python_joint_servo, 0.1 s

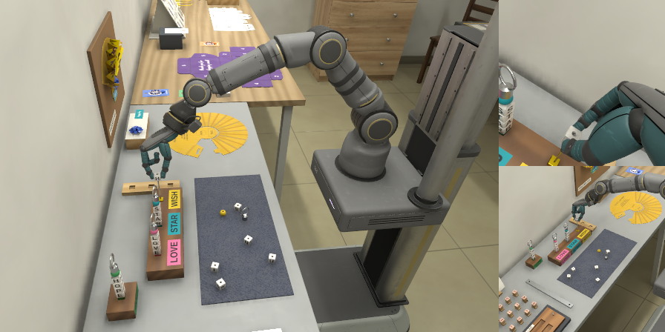R joints 6 35 13 79 15 29 -2, 636 106 110, -1 34 -94, 100 1 -1, 4, tips 13 27 104, 13 50 105, 6 37 53. Torso joints 458. Camera 546 812 665, -15 -78 -60, -99 15 5
arm.servo_j([0.098, 0.604, 0.225, 1.381, 0.269, 0.512, -0.036])
arm.gripper.move(0.004)
arm.move_thumb(0.013, 0.027, 0.104)
arm.move_index(0.013, 0.050, 0.105)
arm.move_middle(0.006, 0.037, 0.053)
torso.move(0.458)

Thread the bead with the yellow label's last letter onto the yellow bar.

arm.servo_j([0.119, 0.659, 0.251, 1.427, 0.285, 0.417, -0.083])
arm.gripper.move(0.000)
arm.move_thumb(0.015, 0.038, 0.101)
arm.move_index(0.015, 0.039, 0.101)
